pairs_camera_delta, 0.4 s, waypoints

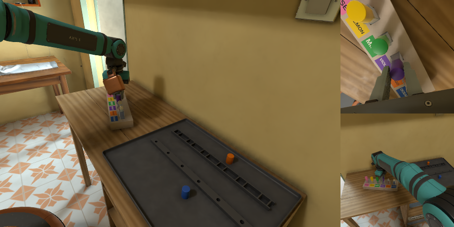R -247 -82 913, -4 86 51, 100 1 6, 24. Camera 1278, 5 -86 -51

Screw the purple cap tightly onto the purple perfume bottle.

position x=+1 y=+0 z=+0 rotation rx=-1.2 ry=+19.2 rz=+11.4 grip=+10
